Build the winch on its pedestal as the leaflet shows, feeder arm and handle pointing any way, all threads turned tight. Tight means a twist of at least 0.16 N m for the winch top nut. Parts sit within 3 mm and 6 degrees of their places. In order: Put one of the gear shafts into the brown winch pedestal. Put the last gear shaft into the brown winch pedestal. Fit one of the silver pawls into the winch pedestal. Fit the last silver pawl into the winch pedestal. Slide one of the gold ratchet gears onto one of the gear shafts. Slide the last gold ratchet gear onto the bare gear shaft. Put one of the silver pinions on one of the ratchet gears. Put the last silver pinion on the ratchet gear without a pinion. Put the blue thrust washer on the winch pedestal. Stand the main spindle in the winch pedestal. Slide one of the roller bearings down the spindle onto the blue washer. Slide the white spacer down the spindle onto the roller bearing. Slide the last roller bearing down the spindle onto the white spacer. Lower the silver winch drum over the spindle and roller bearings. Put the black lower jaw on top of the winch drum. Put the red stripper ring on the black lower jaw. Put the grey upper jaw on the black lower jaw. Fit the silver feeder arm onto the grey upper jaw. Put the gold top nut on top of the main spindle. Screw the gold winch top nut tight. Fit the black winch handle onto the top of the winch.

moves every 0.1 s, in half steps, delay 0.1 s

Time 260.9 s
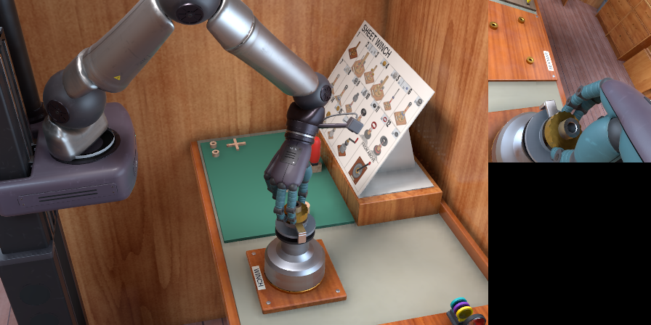C535 R521695482502600498435500424041t516518624i524575625m506574625r490543556l478542551e480584476

R500504502502632500500
R500504502502624500500e513546447
R500504500502604500500e503546432
R500504500502578500500e497544427
R500502500500546500500
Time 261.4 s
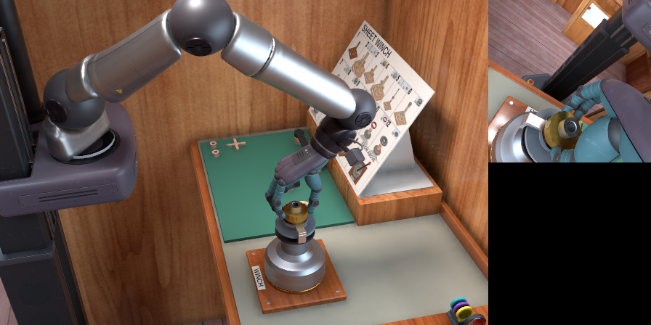C535 R522695482500600498400500497041t517518624i524575625m506574625r490543556l478542551e483593466

R498502500500522500500t501522495i498488497
hold
hold
hold
Rt501511498i499494499m500495499
Rt501500500i500500501m500499500
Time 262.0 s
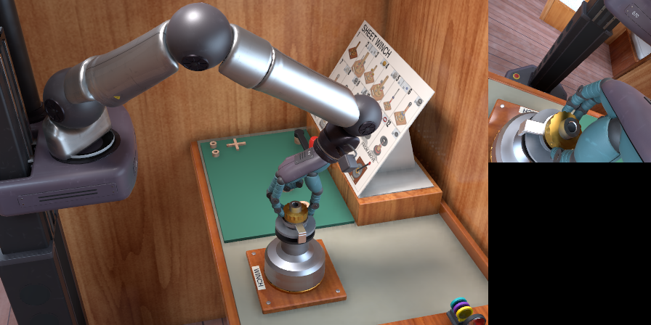C535 R522696482499600498400499506043t516517624i524576625m506574626r490543556l478542551e482594463

Rt500498500i500502500m500502500
Rt500496500i500504500m500504500
R498502500t500492500i500509500m500510500r500499502l500499501
Rt499493500i500507500r500497503l501497503
Rt499496500r500498506l500499504
Rt499500500m501501500r500499504l500499503
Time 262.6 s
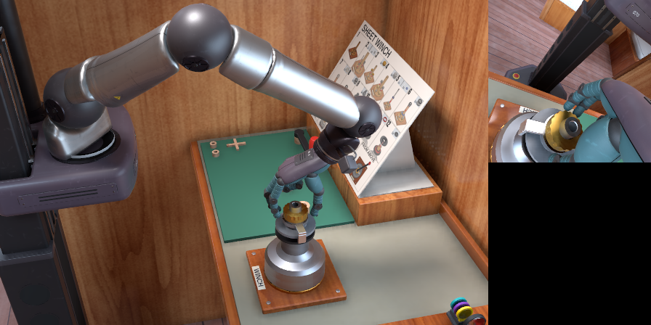C535 R522696482499600498400499506060t515509624i524584625m506584626r490541559l478540553e482594462

R498498500500488500500l501499505
R498496500502466500500r500500502
R496494499502434500500l501500504
R496492498504404501500r500500502l500500502
R494492499502382500500r500500502
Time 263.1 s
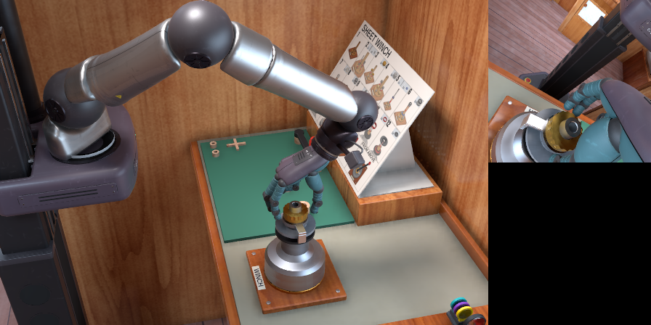C535 R522695482500600499404500474060t515510624i524584625m507584626r490541563l479539559e482593465

R496494499502372500500r500500502
R498496500500368500500r500500502
R498496500500366500500
R500496502498366500500e460454501
R498498502498366500500
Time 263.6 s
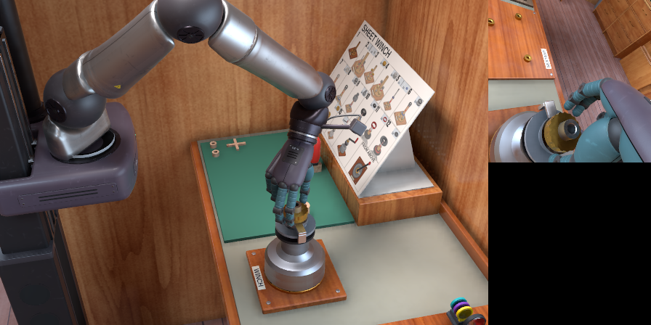C535 R522695482500600500468500405060t515510624i524584625m507584626r490540566l479539559e477583469

R498498502500366500500
R498498500500366500500
R498498500500366500500
R496498499500366498500e420462464
R496500501500366498500
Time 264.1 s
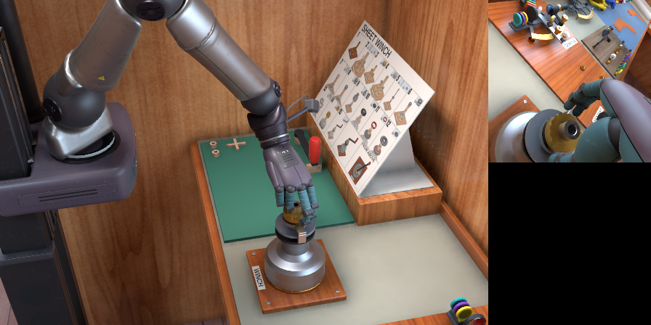C535 R522695482500600500563500423060t515510624i524584625m507584626r490540566l479539559e463573464

R496500501500366500500e418482447
R496500499500366500500
R496498498500366500500
R497496496502366498500
R497498496502366498500
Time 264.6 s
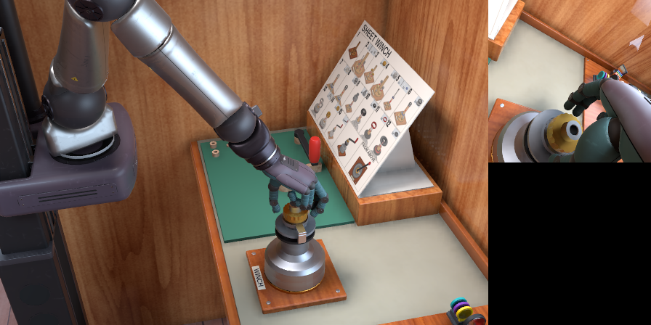C535 R522695483500600499599500513060t515510624i524584625m507584626r490540566l479539559e448571454

R497498494502366500500e498532455
R497500494502366500500
R499498494502366500500e542546471
R501500494502368500500
R501500494500368500500
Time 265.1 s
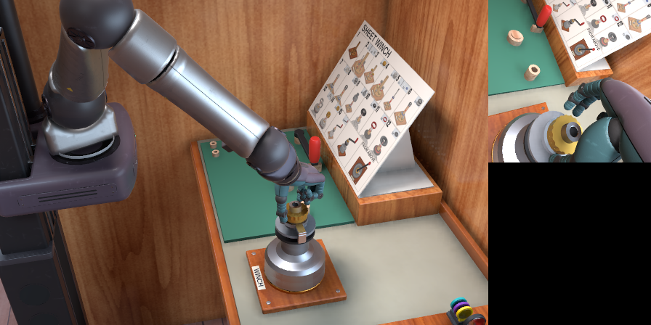C535 R521695483500600500542500591060t515510624i524584625m507584626r490540566l479539559e452580446

R501500496500368500500
R501500496500366502500
R502498498500366502500
R502498498500366502500
R502498500500368502500
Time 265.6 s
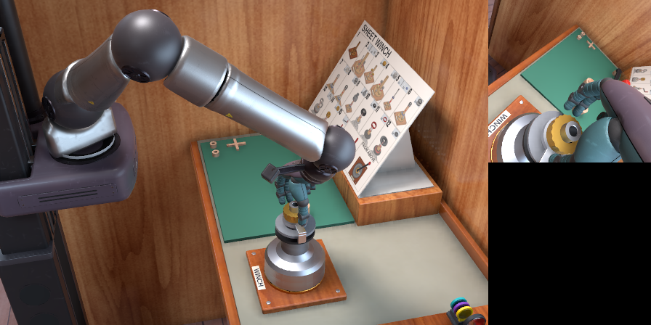C535 R521695482501600500446500584060t515510624i524584625m507584626r490540566l479539559e469592448

R502498500500370502500
R502498502500374500500
R502498502500388500500
R501500504498412500500
R502500502498442500500t500505500i500495500m500495500
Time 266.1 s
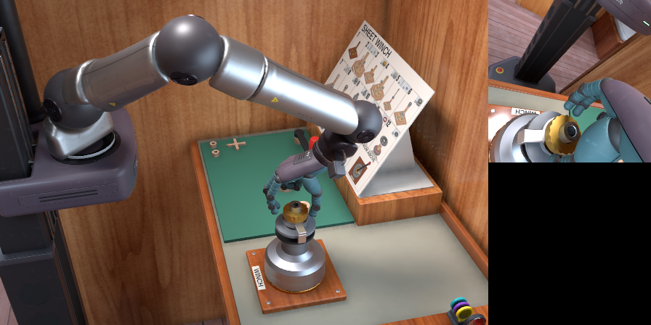C535 R521695482500600500401500511060t515510624i524584625m507584626r490540566l479539559e480596457

R500500502498470500500
R500498500500488500500t500505500i500495500m500494499
Rt500504500i500495500m500494499
Rt500504500i500495500m500495500
Rt500499500i500495500m500496500
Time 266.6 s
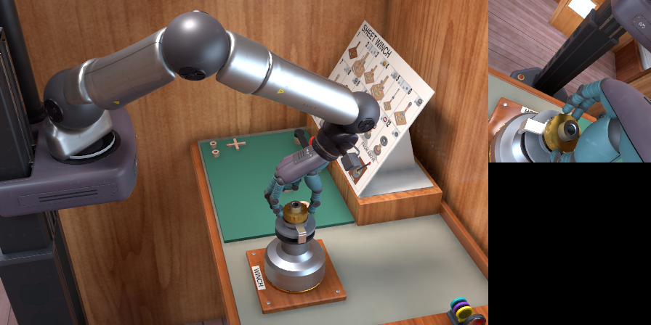C535 R522695482500600500400500497046t515515624i524576625m507576625r490540566l479539559e481596459

Ri500495500m500501500
Rt500506500i500498500m500498500
Rt501518498i499493499m500492498r500500498l500501498
Rt502528494i498488497m499487496r500500497l501500497
Rt502528493i498486497m499486496l501500497
Rt502529492i499484496m499485495r500500497l501501498
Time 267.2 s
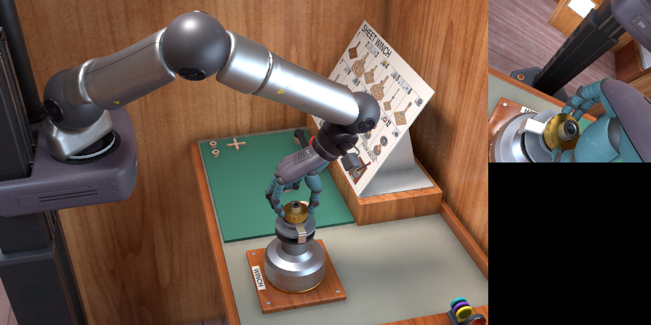C535 R522695482500600500400500498041t515518624i523574625m506574625r490540563l479539557e481596459

Rr500500497l500500498
Rl500500498
Rr500500497l500500498
hold
R498498502500504500500t502521496i498488498m501489498r500501497l500501498
R496500501500524500500i498489498m501490498l500501498
R498500502500550500500
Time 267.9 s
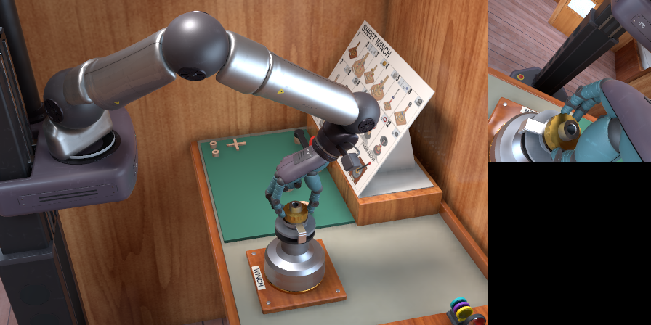C535 R522695482500600500400500499042t515517624i524574625m506574625r491541558l479540553e481596458

R498500500500584500500r499501499l500501499
R498500500500612500500t503523495i498488498m499489497r499501499l500501499
R498500500500628500500t503526494i498487497m499488496
R498500500500636500500t503529493i498485497m499486496r500501499
R498500500500638498500t504530492m500486495
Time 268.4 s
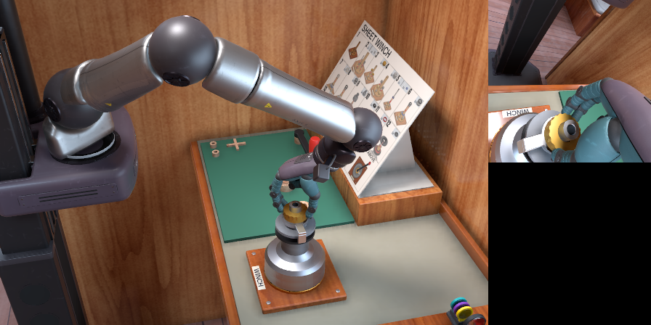C535 R522695482500600499424500565041t514517624i524574625m506573625r490542556l478542551e473594450

R496500499500638498500
R496498499500638498500
R496498499502640500500
R496500499502640500500
R496500499500640498500
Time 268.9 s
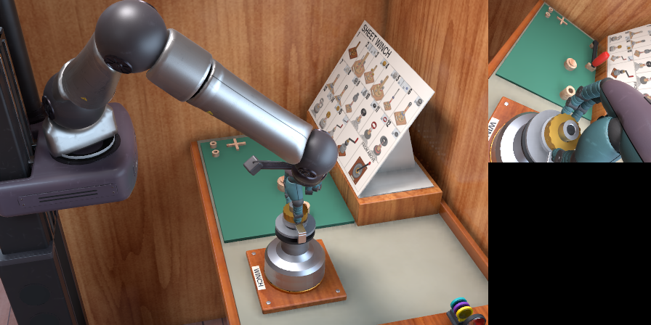C535 R522695482500600500516500599041t514517624i524573625m507573625r490543556l478542551e455582446

R496500499498638498500
R496500499498638500500
R494500499500638500500
R494500501500638500500
R494500501498638500500e523480543
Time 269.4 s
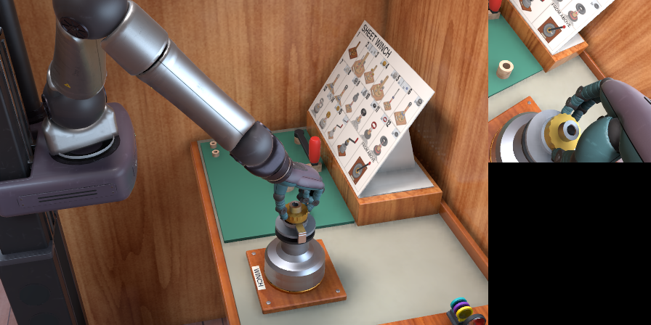C535 R522695482500600501593500536041t514517624i524573625m507573625r490543556l478542551e447573452

R494500501498638500500
R494500501498638500500e567498557
R494500501498638502500
R494500501498638502500e588522553
R496500503498638502500
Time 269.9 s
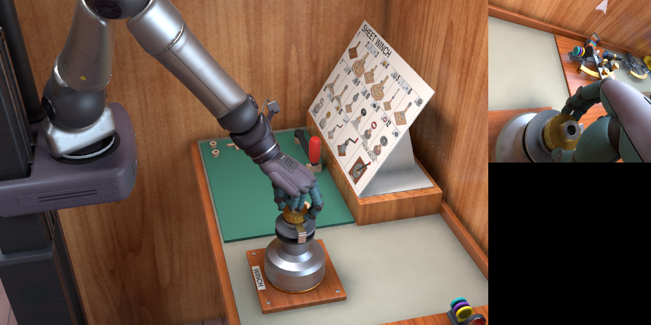C535 R522695482501600501579500438041t514517624i524573625m507573625r490543556l478542551e460573463

R496500503498638502500
R496500503498638502500e579552530
R496500503500638502500
R496500503500638502500
R498500504500638502500
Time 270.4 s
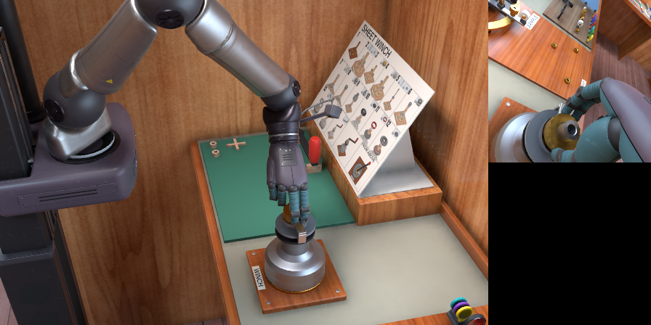C535 R522695481501600500487500401041t515517624i524573625m507573625r490543556l478542551e476583468

R498500504500638502500
R498500502502638502500
R498500502502638500500
R498500502502634500500
R498500500500626500500e497534447
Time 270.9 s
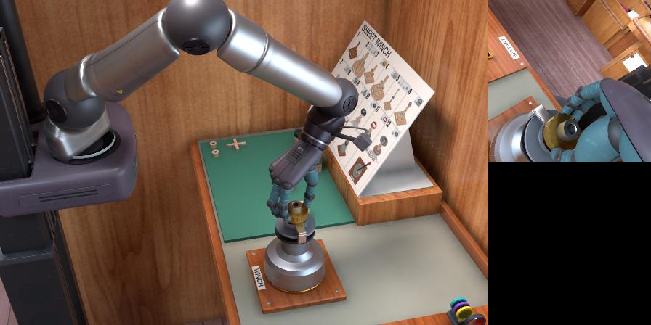C535 R521695482500600500408500460041t515517624i524574626m507573625r490543556l478542551e482592465

R498500500502604500500e486538432
R498500500502578500500e483540429
R498500500502546500500
hold
hold
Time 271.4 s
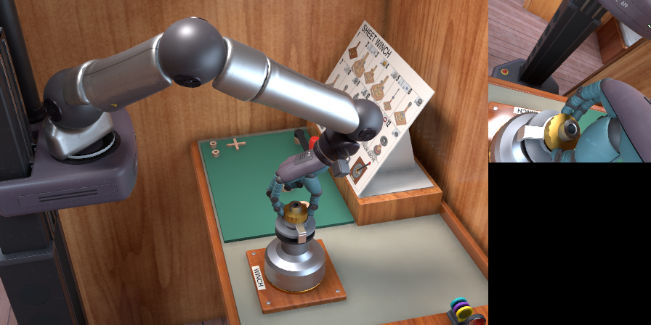C535 R521695482500600500403500523041t514517624i524573626m507573625r490543556l478542551e479598454

hold
hold
hold
Rt504523495i498488497m499490497
Rt501508499i499496499m500496499
Rt500499500i500501500m500501500
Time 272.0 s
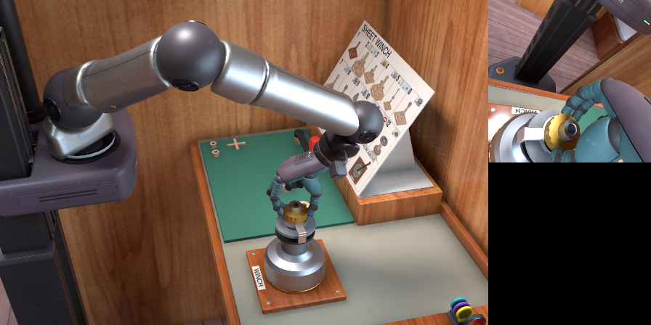C535 R521695482500600500403500524042t515517624i524574625m506574625r490543556l478542551e479598454

Rt500497500i500503500m501503500
Rt500496500i500505500m500505500
Rt500492500i500510500m500511500r500500503l501498502
Rt500494500i500507500m500508500r500499504l500498505
Rt500497500m500504500r500498507l500499504
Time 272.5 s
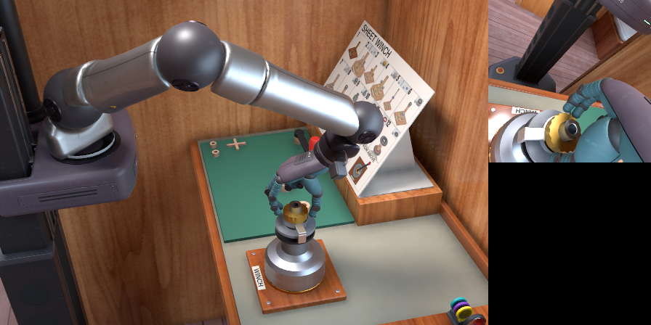C535 R521695482500600500403500524060t515509624i524584625m507584625r490542559l479540553e479598454

R498498500500496500500t500501500r500500504l500499502
R498498500500476500500r500500503l500500502
R498498502500450500500r500500502
R498498502498418500500r500500502
R498498502498394498500r500500502l501500502
